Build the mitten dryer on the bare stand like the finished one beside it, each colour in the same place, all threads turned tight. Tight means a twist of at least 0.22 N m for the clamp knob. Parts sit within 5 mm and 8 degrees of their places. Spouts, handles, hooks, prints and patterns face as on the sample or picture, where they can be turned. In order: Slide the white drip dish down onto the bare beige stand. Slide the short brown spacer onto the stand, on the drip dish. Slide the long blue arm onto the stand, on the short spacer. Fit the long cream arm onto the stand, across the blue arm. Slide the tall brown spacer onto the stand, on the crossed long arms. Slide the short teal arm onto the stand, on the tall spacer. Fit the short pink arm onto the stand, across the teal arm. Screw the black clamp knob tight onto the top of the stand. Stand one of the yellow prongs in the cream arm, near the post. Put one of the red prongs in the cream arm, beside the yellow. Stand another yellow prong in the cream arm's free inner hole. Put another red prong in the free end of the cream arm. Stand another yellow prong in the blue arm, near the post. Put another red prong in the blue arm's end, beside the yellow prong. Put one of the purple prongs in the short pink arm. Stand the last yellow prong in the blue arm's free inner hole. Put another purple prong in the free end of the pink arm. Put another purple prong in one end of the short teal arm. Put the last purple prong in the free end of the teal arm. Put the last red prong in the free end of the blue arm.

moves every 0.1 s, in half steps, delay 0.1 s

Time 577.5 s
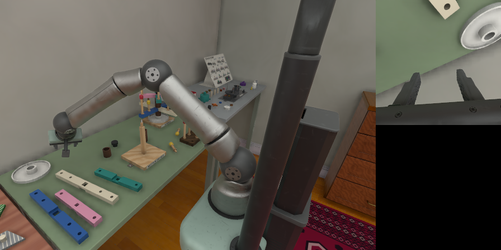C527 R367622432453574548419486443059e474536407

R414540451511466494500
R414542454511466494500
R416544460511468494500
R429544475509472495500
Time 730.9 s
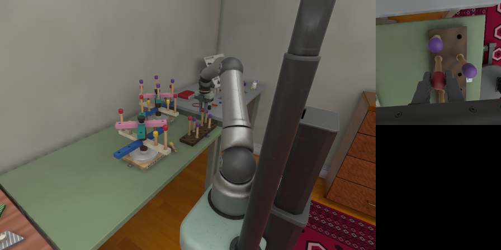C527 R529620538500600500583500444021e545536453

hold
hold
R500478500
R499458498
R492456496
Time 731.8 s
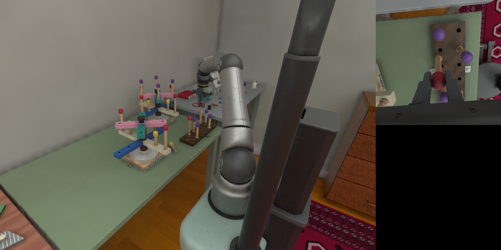C527 R522608534500600501583501444021e541529447

R419460444
R420460439e479466461
R421462438e481468461
R424464435498500501500
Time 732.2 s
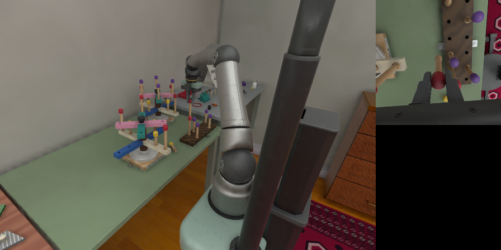C527 R504599521500600501583501444021e535521437

R423464431
R427466428
R428470427
R431476424
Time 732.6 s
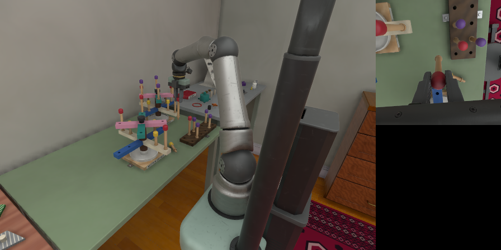C527 R487591506499600500583501444021e530514427

R433484423
R442494431
R455506444
R471518464498500501500
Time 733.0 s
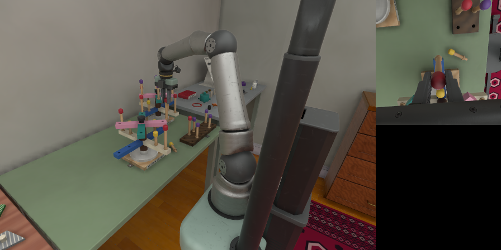C527 R474589490499600500583501444021e527510419

R486522483
R496516495
hold
hold
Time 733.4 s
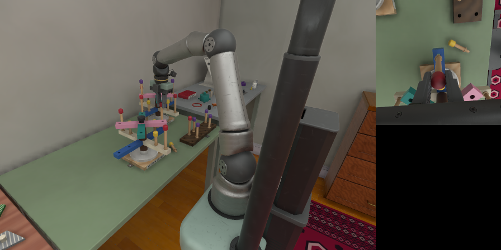C527 R471592486499600500583501444021e526510418

R500500500
hold
R500504500
R502510499
R502516499
R500516500e502504509
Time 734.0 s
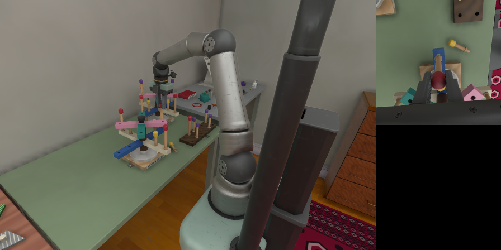C527 R471594486499600500583501444021e526511419

R498518501e503504510
R500520500
R499524498
R500526500
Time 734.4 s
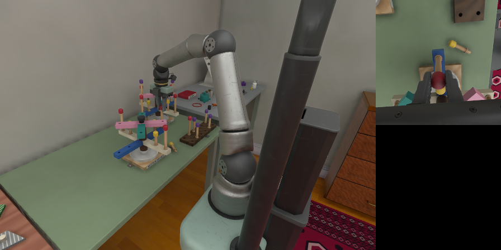C527 R471597486499600500583501444021e526511420

R500520500
hold
hold
R500504500
R500500500
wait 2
R500500500499500498519
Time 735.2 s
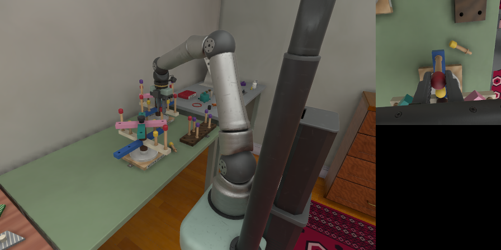C527 R471599486499600500583501444021e526511420

hold
hold
hold
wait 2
R503476503
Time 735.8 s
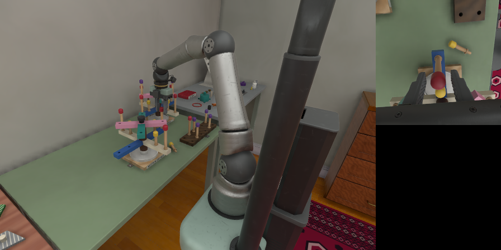C527 R471599486500600499583500444040e526512421

R509452511
R528452529500498500500
R546470548500494500500
R562492561500490500500
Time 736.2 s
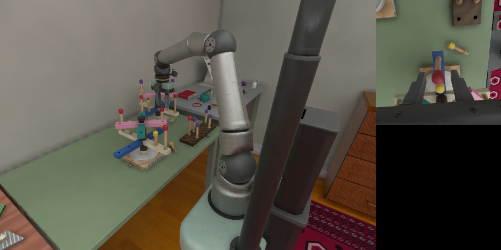C527 R475590491500600500584500445040e528511421

R573512565500488500500
R579528562502488499500
R578540558502488499500e529516536
R578546552500488500500
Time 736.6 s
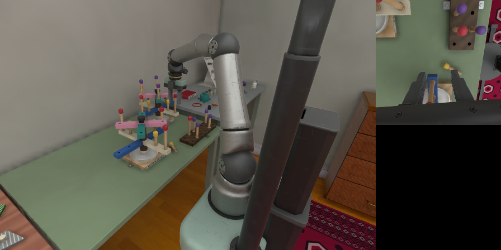C527 R491594504500600500588500453040e534514428

R577552548500486500500
R574558541502486499500
R570562536502488499500
R556564524500490500500
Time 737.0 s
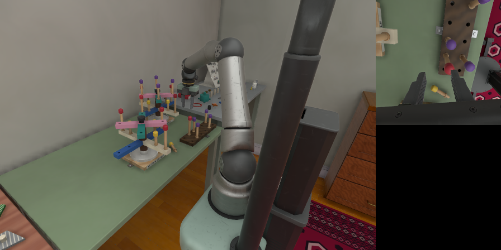C527 R508606515500600500593500462040e539519436

R536558512500492500500
R518534506
R504510502500498500500
hold
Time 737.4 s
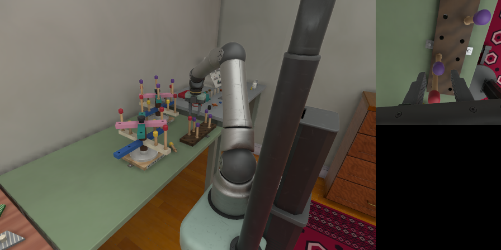C527 R515616518500600500594500467040e541521439

hold
R500520500
R499542498
R500550500
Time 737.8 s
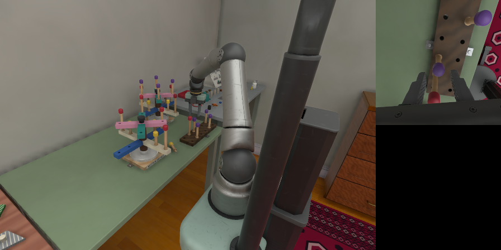C527 R515619517500600500595500467040e541523440

R500542500
R500524500
hold
hold
